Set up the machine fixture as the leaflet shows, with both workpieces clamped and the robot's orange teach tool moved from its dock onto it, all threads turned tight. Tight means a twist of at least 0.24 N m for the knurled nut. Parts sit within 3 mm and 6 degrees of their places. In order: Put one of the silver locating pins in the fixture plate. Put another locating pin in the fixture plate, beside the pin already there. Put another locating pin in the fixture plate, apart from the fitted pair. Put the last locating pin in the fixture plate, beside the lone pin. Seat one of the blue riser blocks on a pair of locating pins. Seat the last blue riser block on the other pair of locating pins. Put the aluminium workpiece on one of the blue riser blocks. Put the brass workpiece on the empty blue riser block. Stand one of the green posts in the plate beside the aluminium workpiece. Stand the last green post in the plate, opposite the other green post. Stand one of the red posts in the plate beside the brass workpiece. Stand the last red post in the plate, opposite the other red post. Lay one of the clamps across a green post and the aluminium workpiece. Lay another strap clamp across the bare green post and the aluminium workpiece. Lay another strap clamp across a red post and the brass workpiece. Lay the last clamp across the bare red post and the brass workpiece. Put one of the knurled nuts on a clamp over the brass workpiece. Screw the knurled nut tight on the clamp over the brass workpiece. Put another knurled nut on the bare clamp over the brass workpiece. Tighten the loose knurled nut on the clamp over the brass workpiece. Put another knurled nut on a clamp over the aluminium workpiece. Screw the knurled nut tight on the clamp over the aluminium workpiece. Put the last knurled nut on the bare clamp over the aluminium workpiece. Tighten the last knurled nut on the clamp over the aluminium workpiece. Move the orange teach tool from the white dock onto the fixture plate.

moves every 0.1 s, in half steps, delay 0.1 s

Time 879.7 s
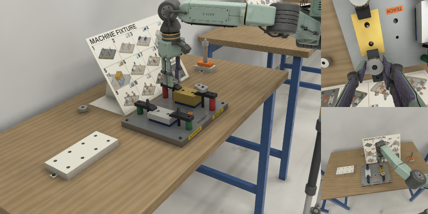C528 R507621534500600500425500434034e595570520

R500500500500568500500
R500500500500594500500
R500500500500610500500
R500500500500616500500
R500500500500616500500
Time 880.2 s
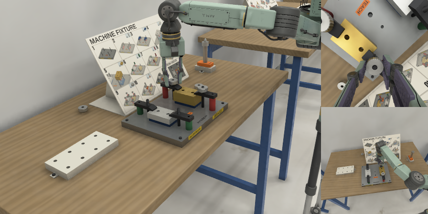C528 R507621534500600499400500501034e595572519

R500500500501616499500
R500500500501616499500
R499500501500618500500
R499500501500616500500
R499500501500616500500
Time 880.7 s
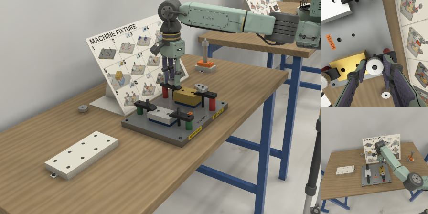C528 R507621534500600500451500587034e594576518

R500500503500616500500
R500500503500616500500
R500500503500616500500
R500500503500616500500
R500500503500616500500
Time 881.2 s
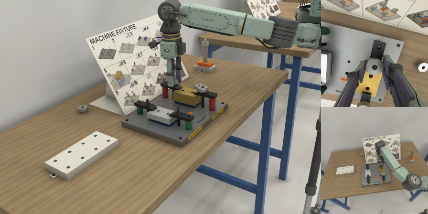C528 R507622534500600500549500587034e593579518

R500500503500616500500
R500500503500616500500
R500500503500616500500
R501500504500616500500
R503500503500616500500e504494499
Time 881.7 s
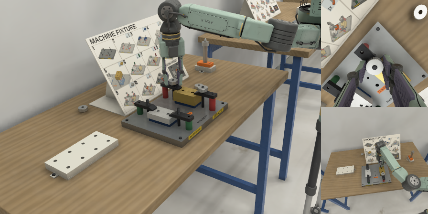C528 R506622534500600500600500501034e593581517

R503500503500616500500
R501500501501616499500
R501500501500614497500
R501500501499604499500
R501500501500590500500
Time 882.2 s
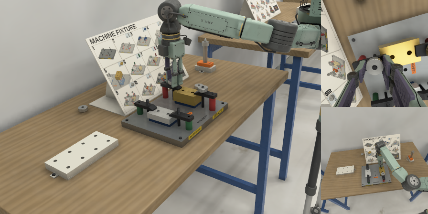C528 R506622534500600500553500415034e593582517

R501500501500556500500
hold
hold
hold
R501500501500500500510
R501500501500500500508
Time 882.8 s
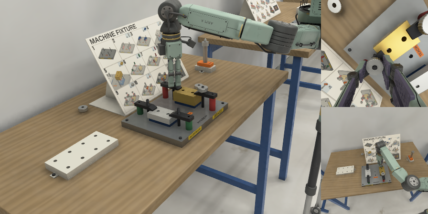C528 R506622534499600500522500403034e593583517

hold
hold
R500500500501480499500
R500500500500448500500
R500500500500420500500
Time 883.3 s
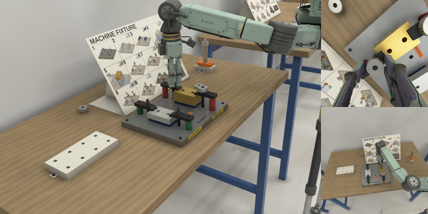C528 R507622534500600500527500404042e593583517

R500500500500402500500
R500500497500390500500
R500500500500388500500
R500498500500388500500
R500498500500388500500
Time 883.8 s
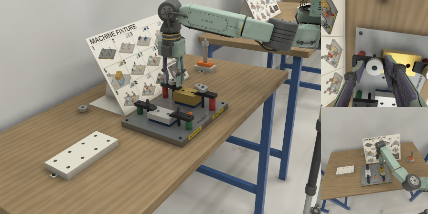C528 R507622534500600500595500468042e593580518

R500500500500388500500
R500502500501386501500
R500500500501388501500
R501498499500388500500
R500498500500384500500
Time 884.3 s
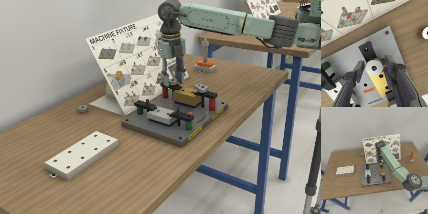C528 R507622534500600500584500554042e594578518

R500500500500386500500
R500500500500386500500
R500500500500388500500
R500500500500388500500
R500500500500386500500
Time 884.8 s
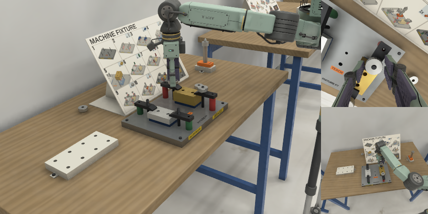C528 R507622534500600500487500599042e595574519

R500500500500388500500
R500500500500388500500
R500500500500388500500
R500500500500388500500
R500500500500388500500e503496500
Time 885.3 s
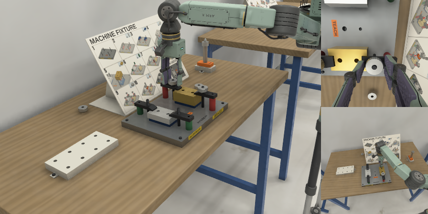C528 R507622534500600500414500551042e595571520

R500500500499386501500
R500500500500386500500
R500500500500384500500e501506499
R500498500501394501500
R500502500500404500500
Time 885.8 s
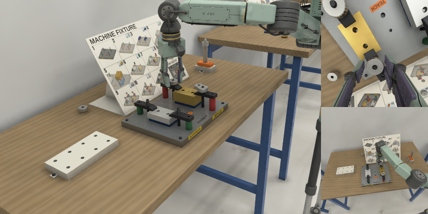C528 R507621534500600500412500453042e595569520

R500498500500430500500
R500500500500466500500
R500500500500490500500
hold
R500500500500500500460
